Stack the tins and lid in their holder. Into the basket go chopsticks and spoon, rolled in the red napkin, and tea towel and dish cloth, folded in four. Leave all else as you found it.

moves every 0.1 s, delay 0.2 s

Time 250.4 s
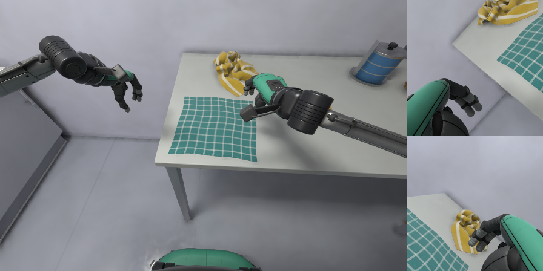C552 R536587350492591541486458590037t515521625i524573625m506573625r490540566l479539559e613555261 L450591354501600500470500404037t515479625i524427626m506428626r490460566l479461559e385547269 E503546

R502518507488503498500 L540514508501499500500e524511524
R502519507488504499500 L539515508501498499500
R502521506488504499500 L536517507
R502522505487503499500e489500512 L534519506500499499500
R502521504488503500500 L528519506500499499500
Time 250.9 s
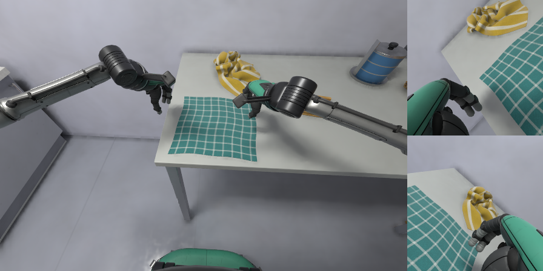C552 R537598353496598520492480598037t515521625i524573625m506573625r490540566l479539559e607557267 L471599358502600500473500404037t515479625i524427626m506428626r490460566l479461559e398554281 E503546

R502518504490503500500 L522519504500499499500
R501515503492503500500 L516516502
R501510502495502500500 L511511502
R500505501497501500500 L505505501
hold
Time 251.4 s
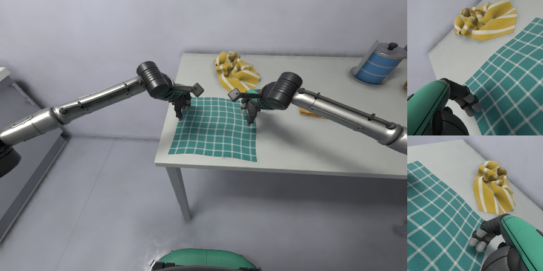C552 R538609355497600501497499600037t515521625i524573625m506573625r490540566l479539559e603558272 L483608361503600499474500403037t515479625i524427626m506428626r490460566l479461559e408559286 E503546

hold
L500500500
R501500499
R501502499501500500500 L500502500
R500505498 L500505499501499500500
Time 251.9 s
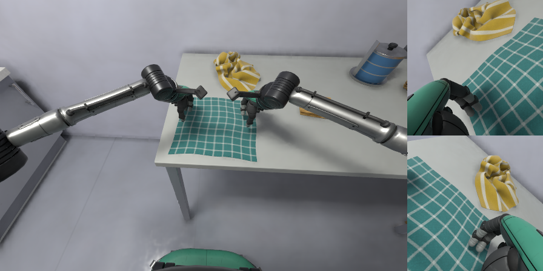C552 R538610355497600500497500600037t515521625i524573625m506573625r490540566l479539559e602558272 L484610361503600499474500403037t515479625i524427626m506428626r490460566l479461559e408559286 E503546

R499508497501500499500 L500508498
R499510497501500499500 L500510498501500501500
R499512498 L500511499
R500512499 L500511499501500500500
R500509500 L500508500501500500500
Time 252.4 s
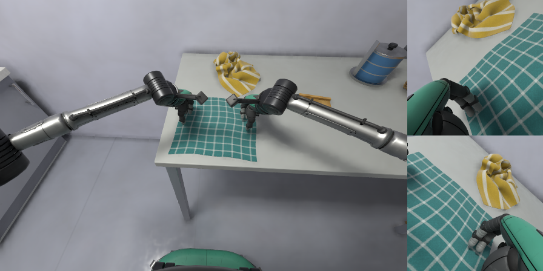C552 R538614354498600501497499600037t515521625i524573625m506573625r490540566l479539559e602560271 L484614361502600501475501403037t515479625i524427626m506428626r490460566l479461559e408561285 E503546

R500505500 L500505500
hold
hold
R500501500t500499500
Lt501500500
Rt500503500i500497500m500497500 Lt501496500i500505500m500503500
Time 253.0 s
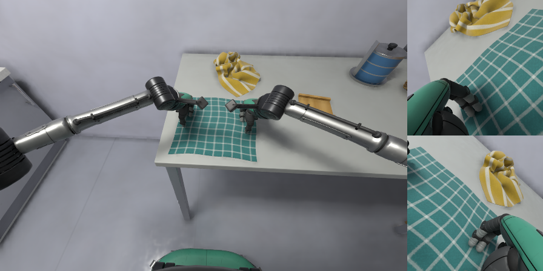C551 R538617354498600501497499600036t515522625i524573625m506573625r490540566l479539559e602561271 L484616361502600501475502403037t514480625i524427626m506428626r490460566l479461559e409562285 E503546

Rt500505500i500495500m500495500 Lt501493500i500507500m500506500
Rt500505500m500495500 Li500507500
Rt500506500i500495500m500495500 Lt500494500i500507500m500506500
Rt500505500i500495500m500495500 Lt500494500i500507500m500506500
Rt500505500i500495500m500495500 Lt500494500i500507500m500506500
Rt500505500i500495500m500494500 Lt500494499i500507499m500506499
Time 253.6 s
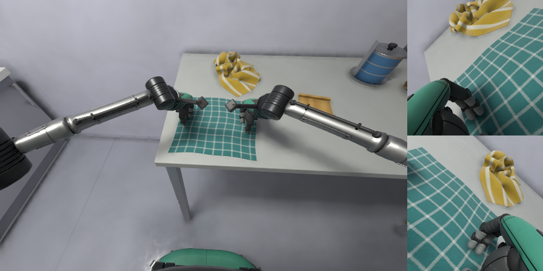C551 R538617354498600501497499600025t515527625i524567625m506566626r490540566l479539559e602561271 L484616361502600501475502403023t515473625i524437626m506435626r490460566l479461559e409562285 E503546

Rt500505500i500495500m500494500 Lt500494499i500507499m500506499
Rt500506500i500495500m500494500 Lt500494500i500507500m500505500
Rt500506500i500495500m500494500 Li500506500m500504500
Rt500506500i500495500m500494500 Lt500494500i500508499m500505501
Rt500507500i500494500m500494500 Lt500493500i499507498m500505500
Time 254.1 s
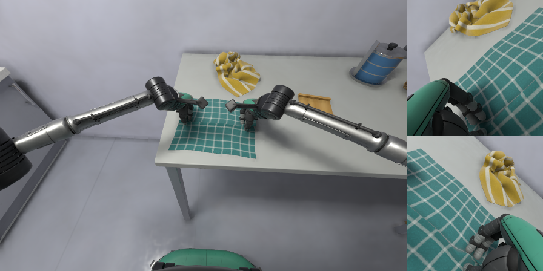C551 R538617354498600501497499600010t515534625i524559626m506558626r490540566l479539559e602561271 L484616361502600502475502403006t515466625i524446627m506444625r490460566l479461559e409562285 E503546

Rt500507499i500494500m500494499 Lt500493500m500505500
Rt500509499i500493499m500493499 Lt501493500m500506500
Rt500508499i500493498 Lt501492499i500501500
Rt500507498i499496499m500497499 L499503500m500503498
Rt501514495i497493498m499493496r500500498l500500498 Lt501486495i498505498m499506496r500500499l500500499
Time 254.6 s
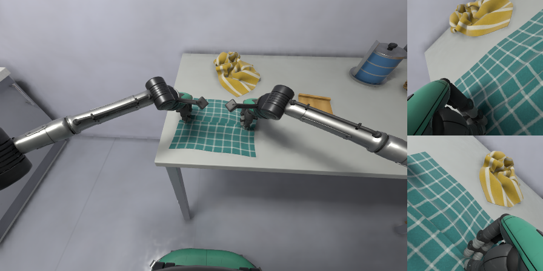C551 R538616354498600501497499600000t515539626i525552626m507551626r490540566l479539559e602561271 L484616361502600502475502403000t514461626i524453625m507450627r490460566l479461559e409562285 E503546

Rt501521492i496490497m499490495r500500497 Lt502479492i497508497m499509495r500500497l500500497
Rt502522491i497489495m498490494r500500497l501500497 Lt502478491i497508496m499510494
Ri497490496r500500497 Lm498510495r500500497
Ri497490496r500500497l501501498 Lr500500497l501499498
Rr500500497l501501498 Ll501499498
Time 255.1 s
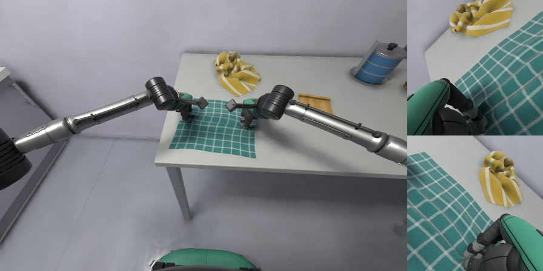C551 R537616354498600501497499600000t515540625i524551626m506550626r490540563l479539557e602561271 L484616361502600502475502403000t515459625i524453624m508450626r490460563l478461557e409562285 E503546

Rm501491496r500500497l500500498 Lt503482493r500500497l501499498
Rl500500498 Lm501507496l500500498
R501502500r500501497l500500498 Lr500499497l500500498
Rl500501498 Ll500500498
Rl500501498 Lr500499498l500499498
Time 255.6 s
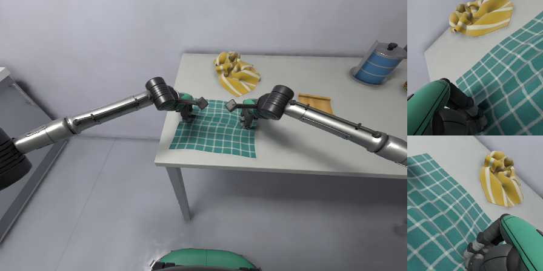C551 R538616354498600501497499600000t514541625i524551626m506549625r490540559l479540553e602561271 L484616361502600502475502403000t514455624i524452625m505453625r490460559l479460554e409562285 E503546

Rr500501499 Lr500499498
Rl500501499 Lr500499499
Rr500501499 Lr500498499
Rr499501499
Rr499501499
Rr500501499
hold
Rr500501500
L500501500
R500498500 L500498500
R500493500 L500493500
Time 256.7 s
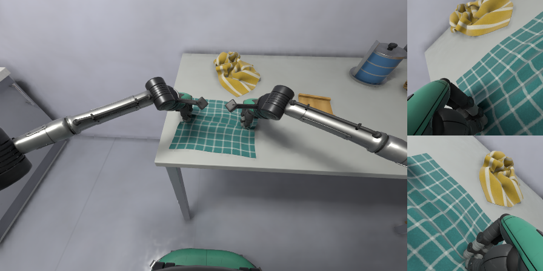C551 R538616354498600501497498600000t515541625i524551626m506549625r490543556l478542551e602561271 L484616361502600502475502403000t515455624i524452625m506453625r490457556l478459551e409562285 E503546

R500485500 L500485500
R500480500 L500480499
R500478500e503490503 L500478498i496510496e496490503
R500479500e503490503 L500479499e496490503
R500484500e502493502 L499484500
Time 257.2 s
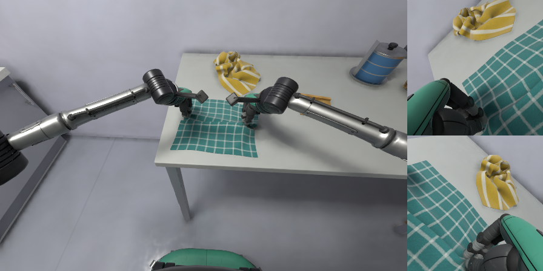C552 R538609354498600501497499600000t515541625i524551626m506549626r490543556l478542551e603558271 L484608360502600502475502403000t516455624i525451625m506453625r490457556l478459551e407559286 E503546

R500490500 L500491500t500501500i499499500m500497501r500501503l501501502
L500496500t500502500r500502506l501501504
Lt500500499i499500499m500498500r500502507l501502506
Lt500495498i499503499m500501499r500501503l500501503
Lt500497499i500502500m500499500
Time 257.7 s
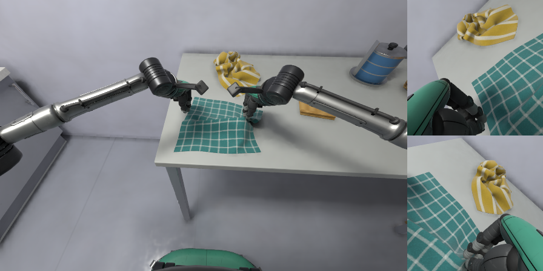C552 R538604354498600501497499600000t515541625i524551626m506549626r490543556l478542551e604556272 L484604360502600501475502403000t516457624i524449626m506451625r490459561l479460555e407557286 E503546

Lt500497499i500503499m500499500
Lt500498499i500502499
hold
hold
L501501500t500501500i500499500m500497501
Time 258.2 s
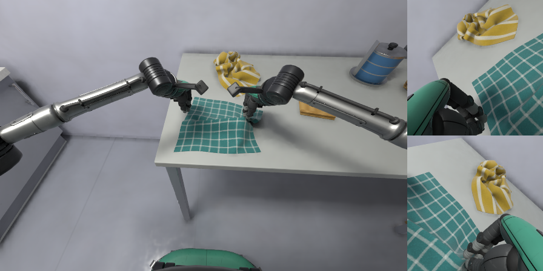C552 R538604354498600501497499600000t515541625i524551626m506549626r490543556l478542551e604556272 L484604360502600501475502403000t516456624i525449626m506451625r490459562l479461556e407557286 E503546

L502502500t500513501i502489501m500486502r500500502l500500501
L503504500t501522501i501476501m500477502r500501503l500500502
L503505500t500529500i500477500m500477500l501501502
L504505500m500482499r500500502l500500502
L505505500i498491499m500489499l500500502
L505506500m500495500
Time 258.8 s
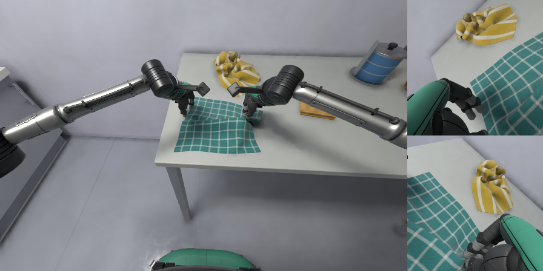C552 R538604354498600501497499600000t515541625i524551626m506549626r490543556l478542551e604556272 L485606361502600501475502403039t516480625i526426626m506427626r490460565l479461558e408558287 E503546

L504506501t499500501
L503506501
L504506500t499499500
L504505500
L503504500
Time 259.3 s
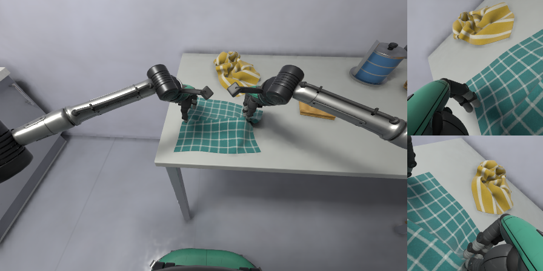C552 R538604354498600501497499600000t515541625i524551626m506549626r490543556l478542551e604556272 L488609361502600501475502403052t515487625i524420626m506419626r490460566l478461560e410560287 E503546

L502503500
L501502500
L501501500
hold
hold
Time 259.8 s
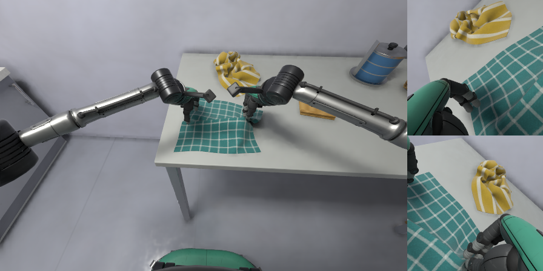C552 R538604354498600501497499600000t515541625i524551626m506549626r490543556l478542551e604556272 L489611361502600501475502403052t515486624i524420626m506419626r490460566l478461560e411561287 E503546

hold
L500503500
L500506500
L500510499
L500512499
L500510500
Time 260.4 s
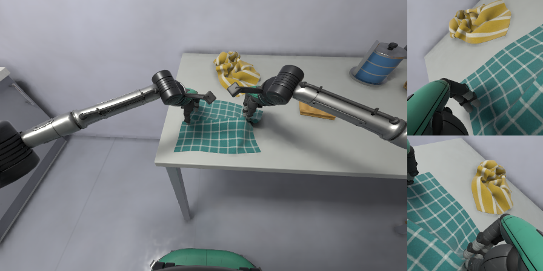C552 R538604354498600501497499600000t515541625i524551626m506549626r490543556l478542551e604556272 L489613361502600501475502403052t515486624i524420626m506419626r490460566l478461560e412562287 E503546

L500506500
L500503500
Lm501500500
hold
hold
